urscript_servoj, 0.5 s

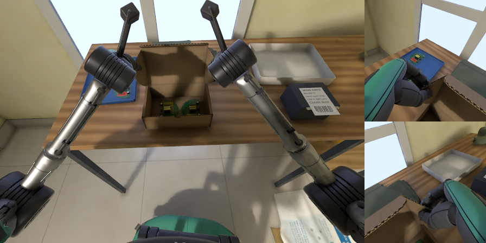R joints 42 16 -43 115 -7 -94 107, 568 -39 949, 53 43 -73, 63 -77 0, 0, tips 16 41 124, 21 54 126, 4 54 125, -12 53 121, -27 50 109. L joints 28 28 -27 130 -9 -98 108, 535 187 953, 64 -28 -72, -42 -91 -1, 0, tips 16 -41 124, 21 -55 125, 5 -54 125, -12 -52 121, -28 -51 109. Torso joints 226. Base. Head 6 47. Camera 140 8 1264, 56 7 -82, 10 -99 -2
servoj([0.7367, 0.2842, -0.7528, 2.0050, -0.1262, -1.6468, 1.8761]) # right
rq_move(255) # right
set_thumb([0.016, 0.041, 0.124]) # right
set_index([0.021, 0.054, 0.126]) # right
set_middle([0.004, 0.054, 0.125]) # right
set_ring([-0.012, 0.053, 0.121]) # right
set_little([-0.027, 0.050, 0.109]) # right
servoj([0.4818, 0.4969, -0.4672, 2.2623, -0.1573, -1.7139, 1.8900]) # left
rq_move(255) # left
set_thumb([0.016, -0.041, 0.124]) # left
set_index([0.021, -0.055, 0.125]) # left
set_middle([0.005, -0.054, 0.125]) # left
set_ring([-0.012, -0.052, 0.121]) # left
set_little([-0.028, -0.051, 0.109]) # left
set_torso([0.226])
set_base([0.000, 0.000, 0.0000])
set_head([0.1010, 0.8209])

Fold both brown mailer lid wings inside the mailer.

servoj([0.5855, 0.3236, -0.9022, 2.0923, -0.4462, -1.5457, 2.1532]) # right
set_thumb([0.017, 0.052, 0.119]) # right
set_index([0.020, 0.044, 0.122]) # right
set_middle([0.004, 0.052, 0.123]) # right
set_little([-0.028, 0.050, 0.109]) # right
servoj([0.3418, 0.4902, -0.6680, 2.2936, -0.5649, -1.6496, 2.2235]) # left
set_thumb([0.015, -0.052, 0.120]) # left
set_index([0.021, -0.048, 0.123]) # left
set_middle([0.005, -0.050, 0.123]) # left
set_ring([-0.012, -0.051, 0.121]) # left
set_base([0.000, 0.000, -0.0001])
